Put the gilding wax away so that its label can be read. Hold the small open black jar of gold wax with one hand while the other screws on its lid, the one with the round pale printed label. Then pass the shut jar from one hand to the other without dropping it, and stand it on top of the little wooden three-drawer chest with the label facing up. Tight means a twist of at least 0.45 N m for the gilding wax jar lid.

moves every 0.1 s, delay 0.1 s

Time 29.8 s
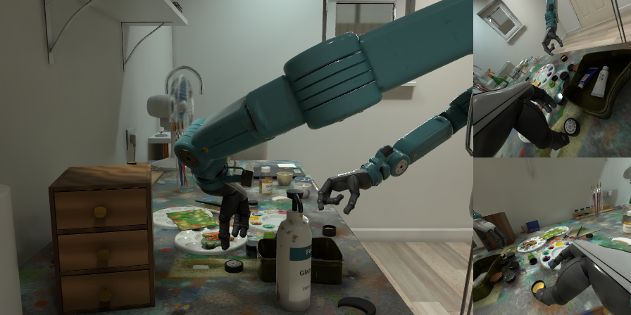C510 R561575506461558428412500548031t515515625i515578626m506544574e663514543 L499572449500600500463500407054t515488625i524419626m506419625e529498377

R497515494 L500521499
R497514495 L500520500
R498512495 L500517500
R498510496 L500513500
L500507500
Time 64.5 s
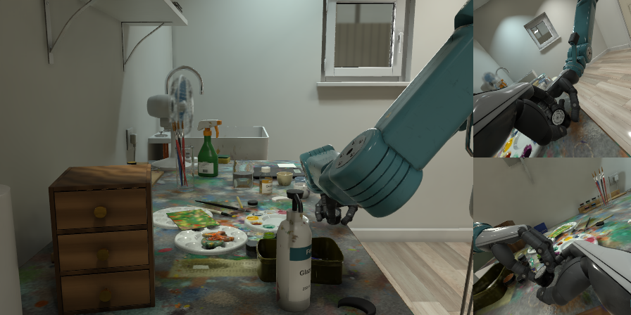C510 R559580499460539417410501544028t515517624i515576625m507544574e652516537 L557576497519594530497531405026t518476624i527433625m508437624e547528390

R499506499503502499500 L499508498500491496500
R500506499503502499500 L499507499500494497500
R500506499503502499500 L499507499501496497500
R500506499 L499507499
R499506499 L500507499
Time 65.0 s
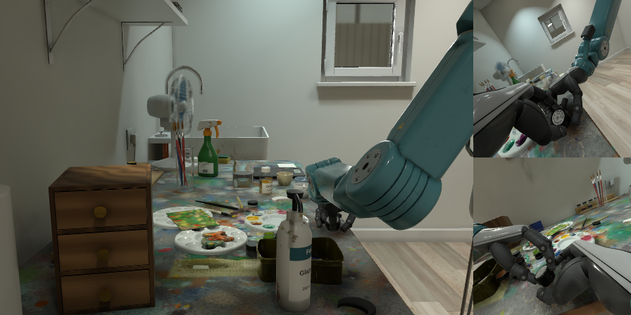C510 R559584499458545421412500547028t515517624i515576625m507544574e654519535 L556580497522592534511532406026t518476624i527433625m508437624e552532387

R499504500 L500505500
R500503500
hold
L500500500
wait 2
R501499500t500504500i500496500 L500501500
R503499501 L500502500
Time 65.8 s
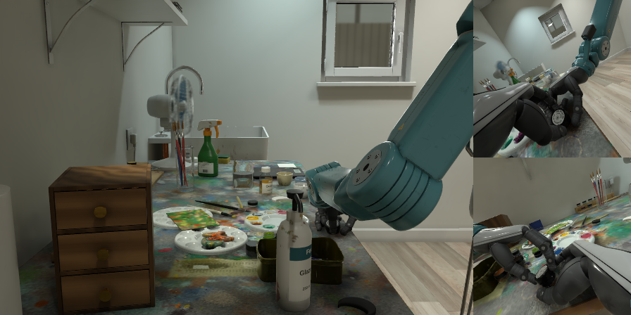C510 R559586499458545421412500547028t515517624i515576625m507544574e654520534 L556582497522592533511532406026t518476624i527433625m508437624e553532388

Rt500501500i500501500
Rt500504500i500498500m500500499
Rt500501500i500499500m500500501
Rt500502500i500498500m499500500
Rt500503500i500497500m500500498
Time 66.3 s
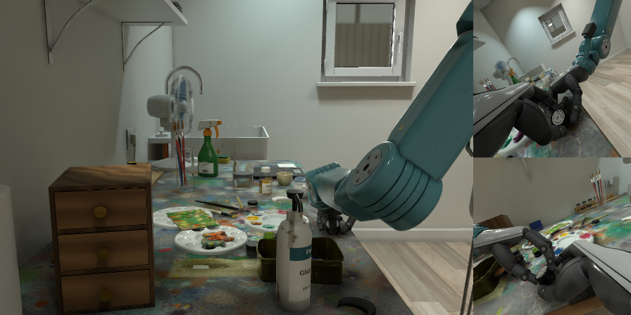C510 R559586499458545421412500547022t515521624i515573625m506543574e654520535 L556582497522592533511532406026t518476624i527433625m508437624e553532388

Rm500500497 L500501500
R501501500i500497500m500500497 L500502500
Rt500499500i500499500m500500502
Rm500500502 L500502499
Rt500498500m500500502
Rt500499500m500500501
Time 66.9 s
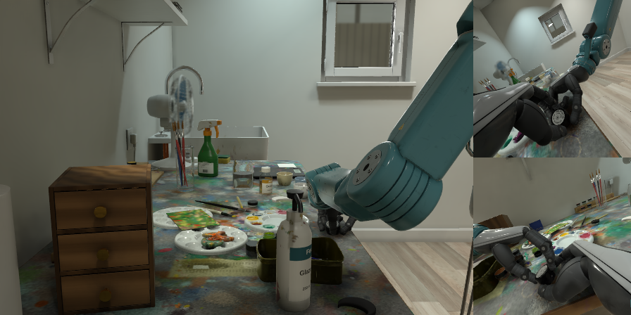C510 R560586499458545421412500547021t515522624i515573625m506543573e654520535 L556582497522592534511532406026t518476624i527433625m508437624e553532388

Rm500500501
Rt500503500i500497500 L500502500500501500500
Rt500505500i500495500 L500502500501505501500
L500502500502509503500
Rt500499500i500494500 L500502500502512505500
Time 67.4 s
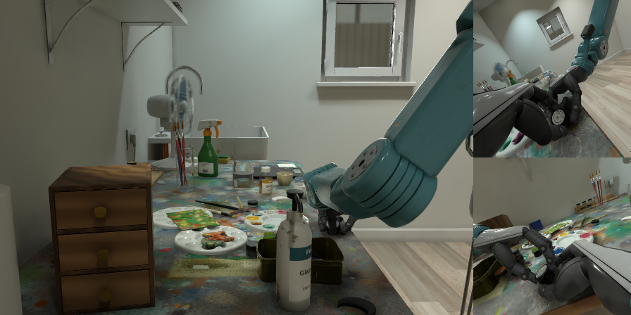C510 R560586499458545421412500547019t515523625i515571626m506543574e654520535 L556582497522591534506533406026t518476624i527433625m508438624e551531388

Rt500499500i500494500 L500502500502513505500
Ri501494500 L500502501503516506500
Ri501493500 L500502501503520507500
Rt500510498i501490497 L500502501504524509500
Rt502526493i504476491m500500498 L501501501506527510500
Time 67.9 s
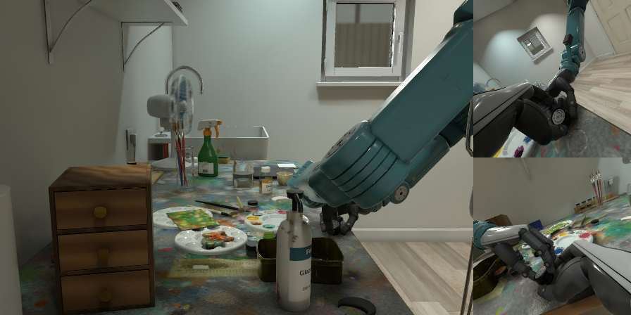C510 R560586499457545421412500548018t515522625i515566626m506543574e654520535 L557582497522592532471537412026t520476624i527432625m508438624e544526394

Rt504540484i507464482m500500497 L501501501506529510500
Rt505542482i508462480m500500497 L501501502506530511500t502460483m499508496
Rt505542482i507462480m500500497 L501501501506530511500
Rm500500497 L502501500506530511500
Rm500500497 L501501500505529510500
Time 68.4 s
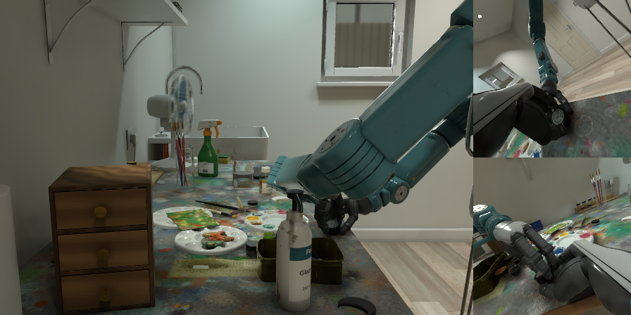C510 R560586499457545421412500547015t515524624i515565625m507544570e654520534 L557582498521593531429537440026t519476624i527432625m508437624e544526404

Rm500500497 L501501500504527510500m499511495
L501501500504522509500
Rm500500497 L501501500503517507500
L500501499501510504500
hold
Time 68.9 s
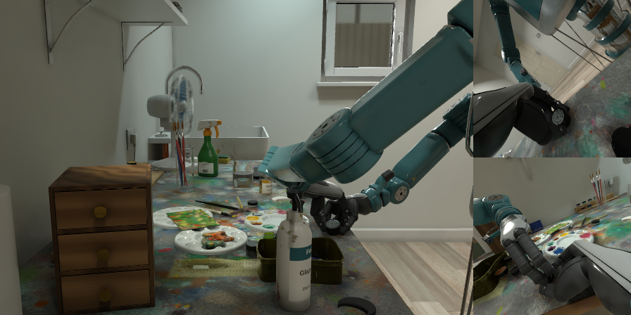C510 R559586499457545421412500547015t515524624i516565625m507544566e654520534 L558581498520593530407528475026t518476624i527432625m508437624e543523416

Rt506541482m500501498 L499502499
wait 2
R501500501500500499500m499496500
hold
Ri507461480
hold
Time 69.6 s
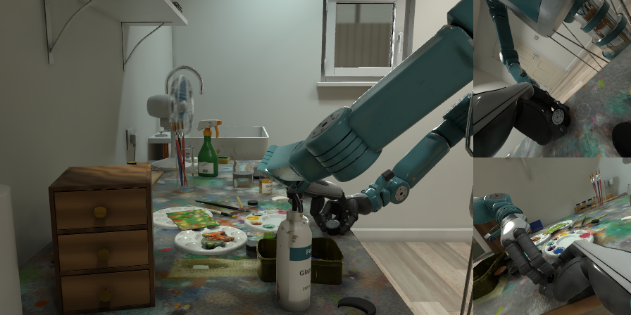C510 R560586499457545422412500548013t515525624i516565625m506541564e655520534 L558581498520593530407528477026t518476624i527432625m508437624e543522417

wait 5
L500500500500500500500
Lt503460483m498510496
hold
hold
L500500500500500500500m500511495
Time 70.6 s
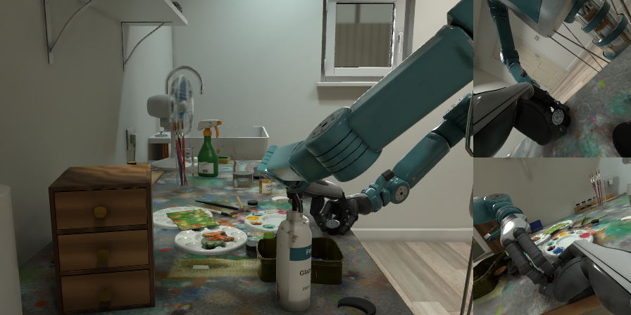C510 R560586499457545422412500548013t515525624i516565625m506541564e655520535 L558581498521593530407528477026t517476624i527432625m507437624e543522418

hold
hold
hold
Lt502471490i494521493m499507497
Lt500491498i498506499m500502499
Lt500501500i501500500m500499500
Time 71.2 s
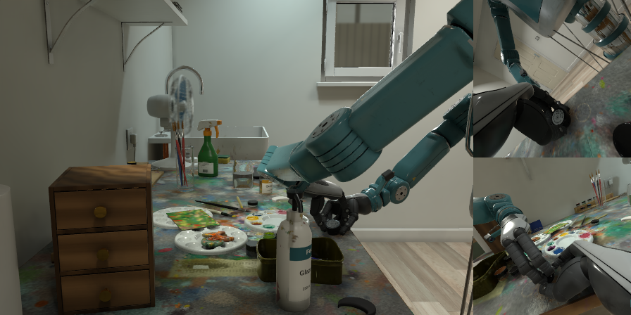C510 R560586499457545422412500548013t515525624i516565625m506541564e655520535 L558581498521593530407529476026t517476624i527432625m508437624e543522418

Lt500501500i501499500m500499500
Lt500501500i501498500m500499500
Lt500501500i500498500m500498500
Lt499505500i500494500m500493500
Lt498509500i500487500m500485500
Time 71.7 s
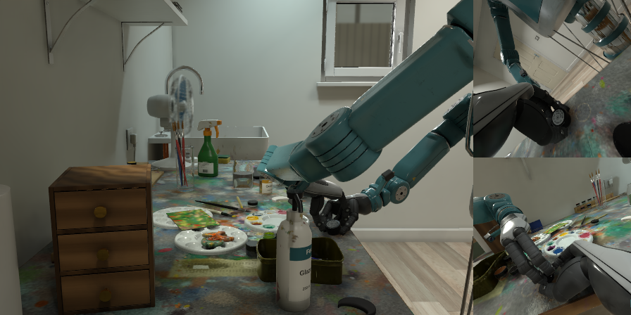C510 R560586499457545422412500548013t515525624i516565625m506541564e655520535 L558581498521593530407528477033t518479624i527430625m508434625e543522418

Lt498506500i499486500m499487500
R499499500 Li498487500m499494500
Lt499499500i497489500
Li496490500
hold
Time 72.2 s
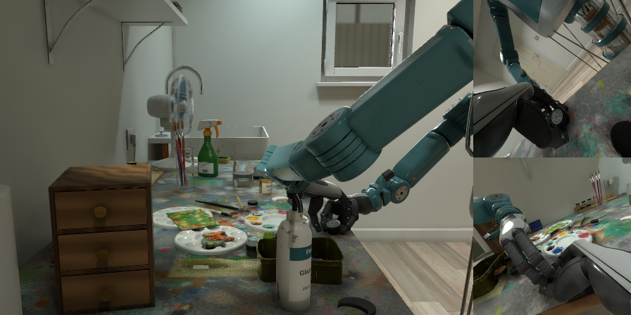C510 R560586500458545421412500548013t515525624i516565625m506541564e655520535 L558581498521593530407528477050t516486624i524421625m507421625e543522417

Li498491500
L502500501500499500500
L501500501500496499500i500491500
L500500500500493499500
L500499500499492498500
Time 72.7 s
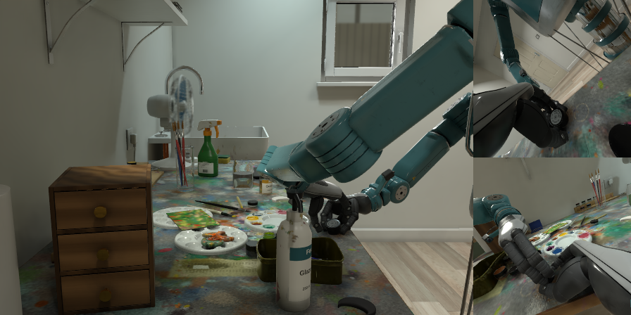C510 R560586500458545421412500547013t515525624i516565625m506541564e655519535 L557582497520593530408528472050t515485625i522418625m507421625e543523415

L501498500499491497500i501493500
L501499500498487496500i501495501
L500499499498484495500i502497501
L500499499497483494500i501499501
L500500499497483494500i501501500
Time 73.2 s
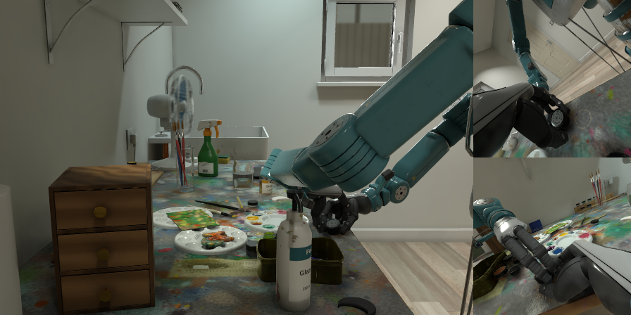C510 R560586500458545421412500547013t515525624i516565625m506541564e655519535 L557581497520593531418533453052t515485625i524413626m507421625e543524409

L500500500498484494500i501503500
L499500499498484495500i500505500
L500500499497483495500i500506500
L500500499497483495500i499506499
L501500500497484494500e500500485
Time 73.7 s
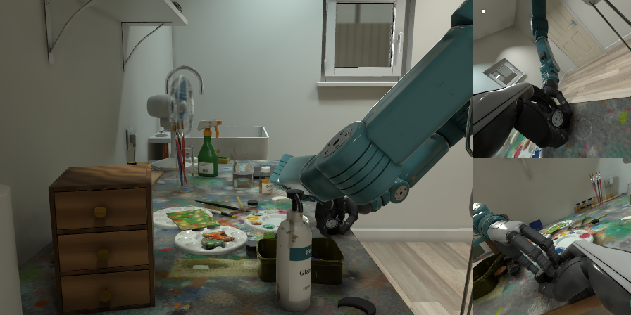C510 R560586499458545421412500548013t516525624i516565625m506541564e655520535 L557581497520593532442537427049t515485625i524420626m507421625e545527399

L500500499497484494500
L500500499497483495500
L500500499497483495500
L501501500497484495500
L501501500497484495500
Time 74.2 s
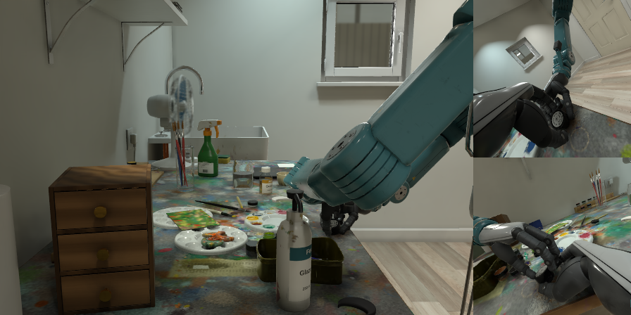C510 R560586499458545421412500548013t516525624i516565625m506541564e655520535 L557581496519593532467537413048t515485625i523422625m507421625e544526393

L501500500497483494500
L501500499498484494500
L500500500498487496500
L500500500498490497500e508506496
L500500500498492497500m499500500
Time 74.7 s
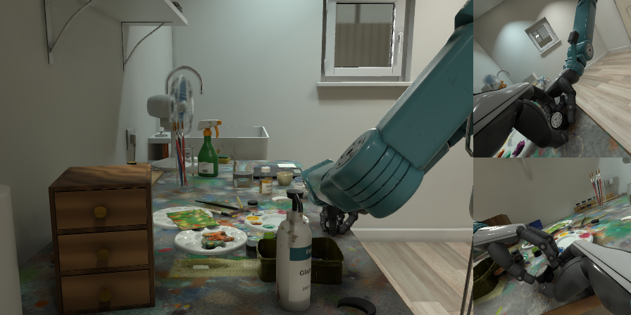C510 R560586499458545421412500548013t516525624i515565625m506541564e655520535 L558581496519593533496534406048t515485625i523422625m507421625e547528389

L500500500499492498500
L500501500499495499500
hold
hold
Lm499500501
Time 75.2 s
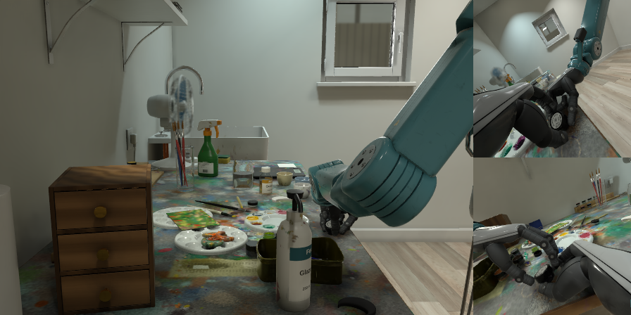C510 R560586499458545421412500547013t516525624i515565625m506541564e654520535 L558581496518593533504533406048t515485625i523422625m506422625e550531388

hold
L500501501499505499500t500495500i500504501m500505501
L499503501498512497500m500505500
L497504501498514497500t500495500i500504500m500505500
L497503501498511497500t500496500i500506500m500506500
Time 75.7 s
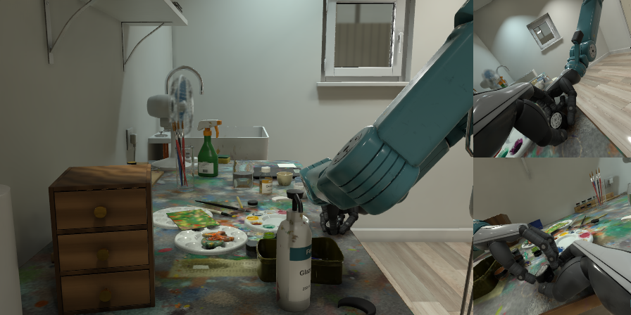C510 R560586499458545421412501548013t517525624i515565625m506541564e654520535 L558581497525592529492532406039t515480625i523426626m507426625e544525392

L499502500499507498500t500496500i500506500e493494509
Lt499500500i500505500m500505500
L499502500500504501500t500501500i500501500m500506500
L500502500502510503500
L500502500505518505500m500506500
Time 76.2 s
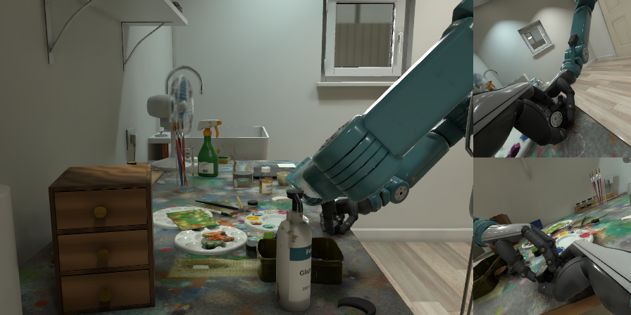C510 R560586499458545421412500547013t517525624i515565625m506541564e654520535 L557582497528592527483532407034t515480625i524430626m507432626e542524394

L501501500507524507500t500488498i500507499m499504498
L502501500508528508500t502472492i499515496m499511495
L502501500509530508500t504460484i498522493m499517491
L502500500509530508500t503469489i498518494m499514494
L502500500508529508500t503471490m499513494
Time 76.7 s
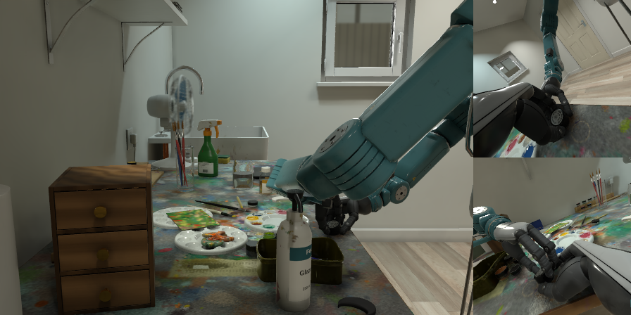C510 R560586499458545421412500547013t516524624i516564625m506540563e655520535 L557582497528592527440539430027t515475624i525431626m506436624e543526403

L501500500507527508500t504468488i497520494m499514494
L501500499506523507500t505463485i496522493m500516493
L500500499504515505500t505465486i497521493m500515494
L500501499t504471489i497518494m501512495
Lt504467487i497521493m500513494
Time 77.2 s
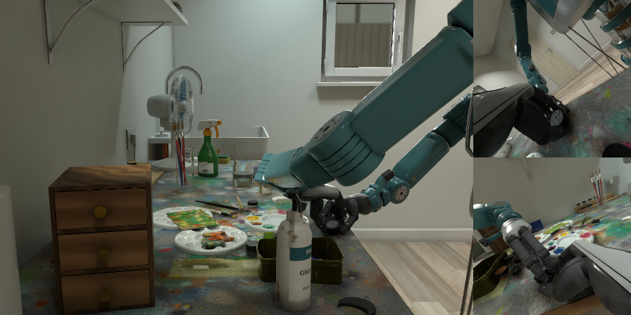C510 R560586499458545421412500547013t516524624i516565625m506540563e655520535 L558582497528592527415537462026t515475624i524431626m505436624e543524415

Lt504464485i497523492m500515493
Lt504462484m500516493
Rt503530489i505471488 L500501499500500500500
Rt500509498i501491498
Rt500499500i501501500 L500502499i496523492
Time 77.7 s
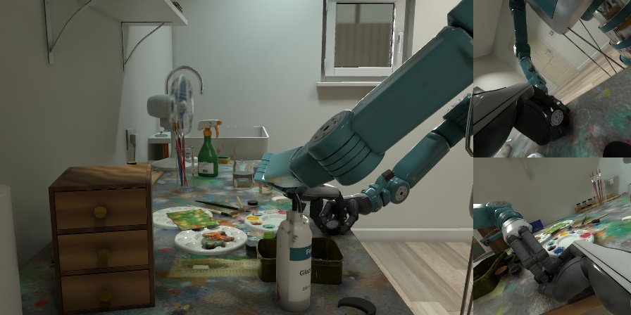C510 R560586499458545421412500547015t516523624i515565625m506540563e655520535 L558582497528592527415537463026t515475624i525431625m507436624e544523416

Rt500499500i501502500
Rt500499500i500502500
R500500501499500501500i500502500
Rt500497499i500506500m500500502 L500502499500498501500t506462484
R500501500499500500500m500501505 L499501500502492504500
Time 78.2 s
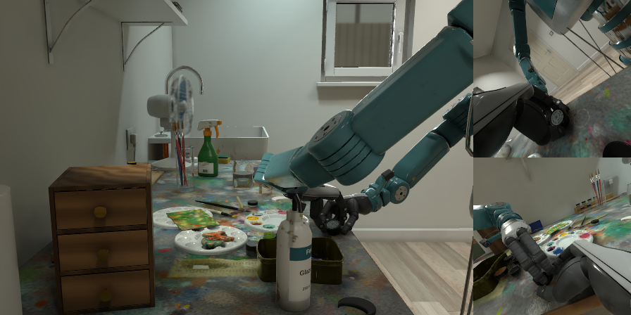C510 R560586499457544421412500548020t516520625i516568625m506540564e655520535 L558582497528592527415537463026t515475624i525431626m507436625e544523416

Rt499499500m501502507 L499500500503484505500
Rt499501500m501502507 L499499500500476500500e497504466
Rt499502500m500502505 L499499500496471493500
Rm500501504 L499500500494467489500
Rm500501502 L499500499494466488500
